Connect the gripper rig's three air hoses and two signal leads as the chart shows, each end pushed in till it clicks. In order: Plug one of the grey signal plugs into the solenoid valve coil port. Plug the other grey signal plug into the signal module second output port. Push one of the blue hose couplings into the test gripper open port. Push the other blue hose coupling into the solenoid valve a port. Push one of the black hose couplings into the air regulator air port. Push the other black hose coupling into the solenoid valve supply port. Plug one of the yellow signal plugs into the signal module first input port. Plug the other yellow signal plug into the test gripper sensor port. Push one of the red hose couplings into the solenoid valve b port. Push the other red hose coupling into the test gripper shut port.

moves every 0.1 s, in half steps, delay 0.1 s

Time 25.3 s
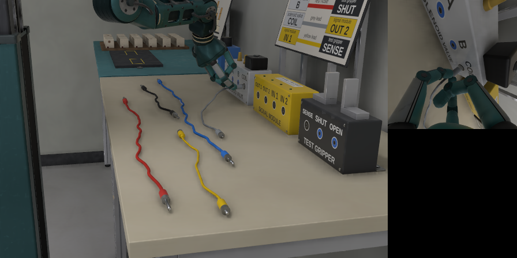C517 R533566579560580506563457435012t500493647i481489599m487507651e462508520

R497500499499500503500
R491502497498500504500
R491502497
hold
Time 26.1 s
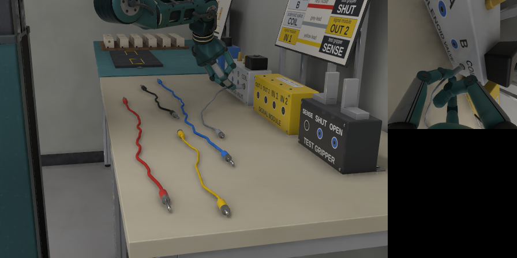C517 R532566579558581505564458435012t500493647i481489599m488507651e461508520

Rt500492501m495503501
Rt500492500m498501501
hold
R500500500t500499499m501499501
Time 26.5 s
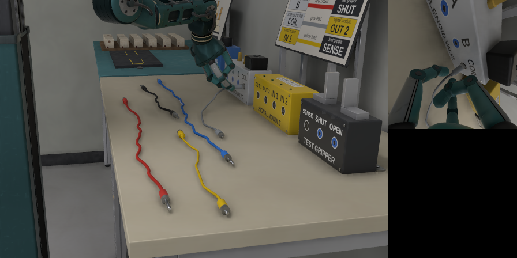C517 R531566579558581505564458435024t500482648i481489599m482510652e461508520

Rt500502498
Rt500503498
Rt500502498
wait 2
R492480498
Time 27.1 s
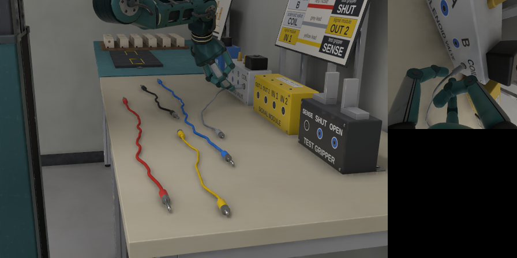C517 R531566579558581505564458435023t500483645i481489599m483510653e461508520

R481460496
R471452492500506500500
R467452486499516498500
R474466474496530498500
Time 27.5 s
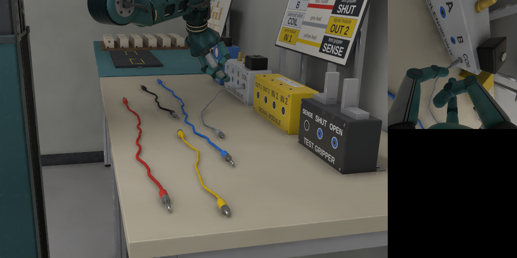C517 R527558578558581503562458433023t500483645i481489599m483510653e458509518

R485484462496542498500
R490494452496548498500
R492496443498548497500
R491498434498548497500
